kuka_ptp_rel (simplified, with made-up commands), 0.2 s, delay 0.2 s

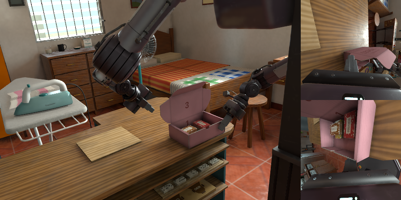R joints -20 22 -14 83 -50 -15 52, 273 -87 42, 14 67 -72, 14 -74 -66, 0. L joints 12 45 -32 84 -59 1 83, 434 172 160, 13 -68 -73, -16 -74 66, 0. Torso joints 928. Base. Camera -380 659 553, 80 -48 -35, -54 -84 -9

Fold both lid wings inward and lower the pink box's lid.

R: PTP_REL {A1 -2.89, A2 4.25, A3 4.39, A4 4.59, A5 -3.90, A6 2.23, A7 3.54}
L: PTP_REL {A1 0.31, A2 -0.18, A3 -0.13, A4 -0.42, A5 -0.14, A6 0.03, A7 -0.09}
